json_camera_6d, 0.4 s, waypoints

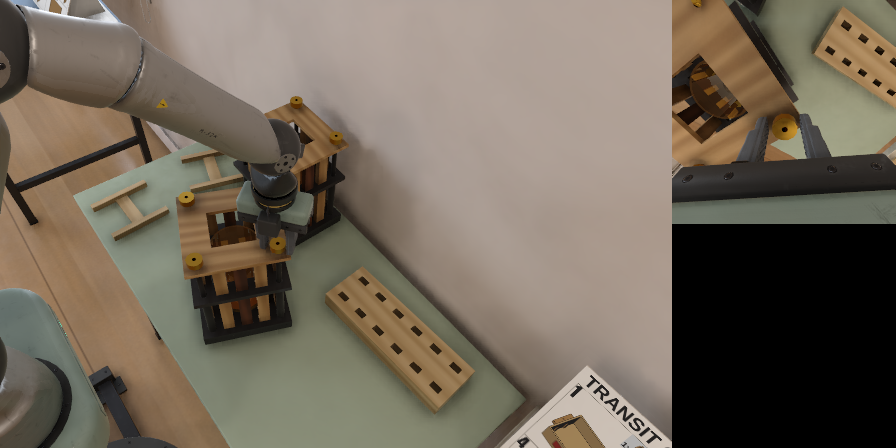R -100 34 874, -6 62 78, 97 21 -9, 36. Base. Camera 985, 6 -62 -78
{"arm": {"position": [-0.100, 0.034, 0.874], "rotation": [0.222, -0.756, 0.616, 0.973, 0.210, -0.093], "gripper": 0.036}, "base": [0.000, 0.000, 0.000]}

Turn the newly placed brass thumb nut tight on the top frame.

{"arm": {"position": [-0.100, 0.034, 0.874], "rotation": [-0.597, -0.652, 0.467, 0.800, -0.439, 0.410], "gripper": 0.036}, "base": [0.000, 0.000, 0.000]}
